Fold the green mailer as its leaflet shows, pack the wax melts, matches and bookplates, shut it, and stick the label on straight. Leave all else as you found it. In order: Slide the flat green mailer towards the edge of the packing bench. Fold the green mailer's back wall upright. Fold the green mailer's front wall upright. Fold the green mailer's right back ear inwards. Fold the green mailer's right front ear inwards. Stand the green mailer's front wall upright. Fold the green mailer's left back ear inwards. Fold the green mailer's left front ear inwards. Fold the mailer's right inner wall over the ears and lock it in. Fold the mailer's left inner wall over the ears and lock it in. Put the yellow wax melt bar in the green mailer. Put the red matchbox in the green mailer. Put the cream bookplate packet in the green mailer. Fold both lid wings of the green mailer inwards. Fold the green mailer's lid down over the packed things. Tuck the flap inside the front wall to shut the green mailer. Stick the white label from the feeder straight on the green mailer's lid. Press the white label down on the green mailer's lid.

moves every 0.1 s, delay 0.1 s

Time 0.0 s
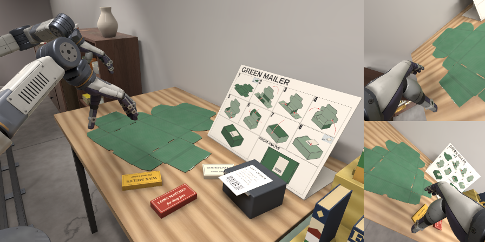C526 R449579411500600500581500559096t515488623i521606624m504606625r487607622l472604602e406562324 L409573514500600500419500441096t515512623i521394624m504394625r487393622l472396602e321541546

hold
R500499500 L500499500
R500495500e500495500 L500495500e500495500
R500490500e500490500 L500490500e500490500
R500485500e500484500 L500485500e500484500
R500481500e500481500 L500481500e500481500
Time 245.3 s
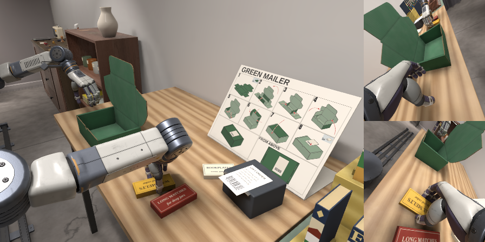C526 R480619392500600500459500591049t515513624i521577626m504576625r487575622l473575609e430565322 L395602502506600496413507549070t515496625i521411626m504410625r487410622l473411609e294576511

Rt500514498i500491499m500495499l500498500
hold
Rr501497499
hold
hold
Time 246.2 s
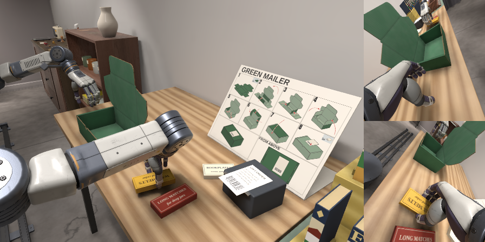C526 R480612392500600500459500591047t516514624i521576625m504576625r488575621l473572609e431562321 L395602502506600496413507549070t515496625i521411626m504410625r487410622l473411609e294576511

R492467508500508500500
R489475510500512500500
R484484513500515500500
R482488515500518501500e494490484
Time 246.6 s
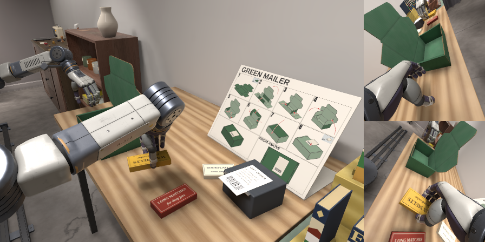C526 R477598395501600500469500595047t516514624i521576625m504576625r488575621l473572609e431558316 L395602502506600496413507549070t515496625i521411626m504410625r487410622l473411609e294576511

R480491517500520501500e494491485
R480491518500521500500
R479492518500520500500
R479492518501520500500
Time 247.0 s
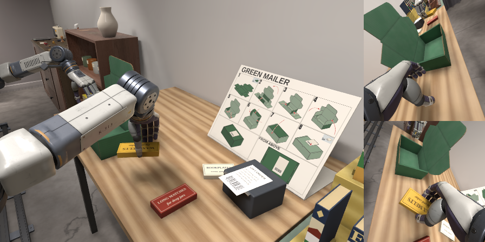C526 R469594401500600500495500600047t516514624i521576625m504576625r488575621l473572609e428554311 L395602502506600496413507549070t515496625i521411626m504410625r487410622l473411609e294576511

R479493518501521500500
R480493518500520500500
R478494522500520500500
R477495527500519500500
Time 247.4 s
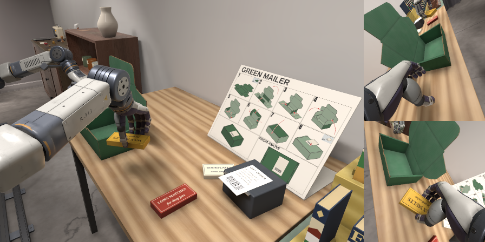C526 R461591409500600500523500597047t516514624i521576625m504576625r488575621l473572609e428554309 L395602502506600496413507549070t515496625i521411626m504410625r487410622l473411609e294576511

R475497533501518500500
R474498538500517500500
R473500542500517501500
R472501544500516500500
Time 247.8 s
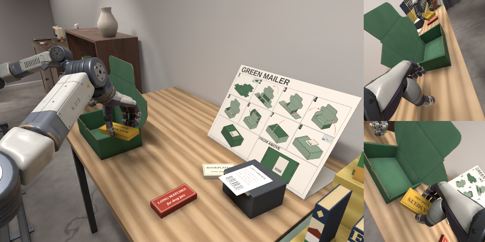C526 R451589421500600500547500588047t516514624i521576625m504576625r488575621l473572609e429564320 L395601502506600497413507550070t515496625i521411626m504410625r487410622l473411609e294576511

R471501546500516500500t499514499r500499500
R471501546500515500500
R471502546500515500500
R472504544500515500500
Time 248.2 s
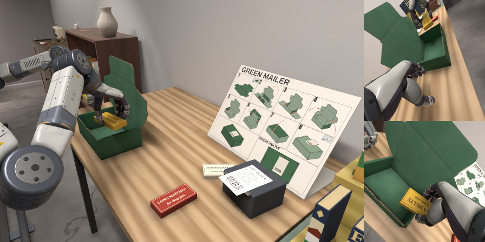C526 R439589439500600500565500576047t515513625i521576625m504576625r488575622l473572609e430576345 L395602502506600497413507550070t515496625i521411626m504410625r487410622l473411609e294576511

R475509539500513499500
R479517532500511499500
R486527522500508500500
R491534513
